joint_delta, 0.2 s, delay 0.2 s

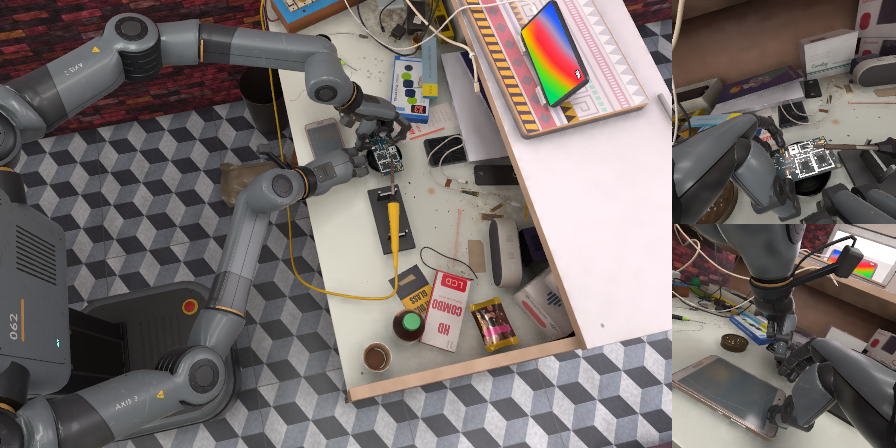R joints 52 0 -64 63 -6 -51 86, 639 220 34, 28 31 -91, 94 10 32, 44, tips 16 16 124, 26 77 125, 6 77 125, -15 77 121. L joints 60 55 -67 53 -87 37 -155, 737 252 36, 2 -37 -93, -98 -21 6, 28, tips 17 -17 108, 27 -77 109, 6 -45 64, -14 -43 56. Torso joints 567. Camera 531 -257 1033, 6 33 -94, 98 -21 -1

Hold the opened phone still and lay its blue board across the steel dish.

R500499499494496505504501t500500501i500501500m500500500r500500500 L496488511481520505454485t503489498i499512496m500500500r500500500
